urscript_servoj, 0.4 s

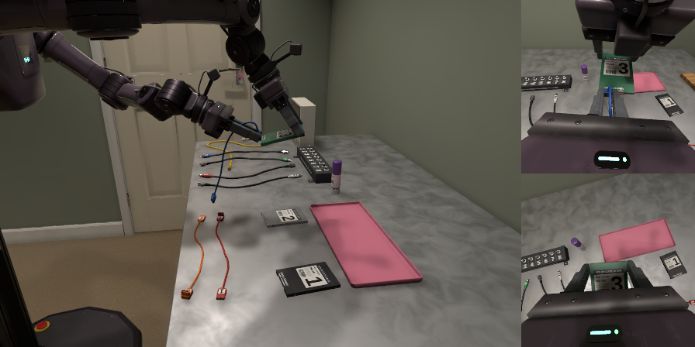R joints 93 33 -92 72 -72 -26 -34, 699 -240 223, 51 -19 -84, -36 -93 0, 69. L joints 48 1 -74 81 15 -56 -133, 615 -189 196, 84 -33 -43, -37 -93 -1, 14. Torso joints 757. Camera 378 -972 432, 28 88 -38, 95 -31 -1
servoj([1.6213, 0.5808, -1.6064, 1.2558, -1.2580, -0.4535, -0.5980]) # right
rq_move(95) # right
servoj([0.8308, 0.0151, -1.2892, 1.4081, 0.2626, -0.9729, -2.3205]) # left
rq_move(222) # left
set_torso([0.757])

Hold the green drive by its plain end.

servoj([1.6194, 0.5784, -1.6030, 1.2605, -1.2734, -0.4339, -0.5997]) # right
rq_move(117) # right
servoj([0.8375, 0.0139, -1.2944, 1.3978, 0.2738, -0.9531, -2.3188]) # left
rq_move(255) # left
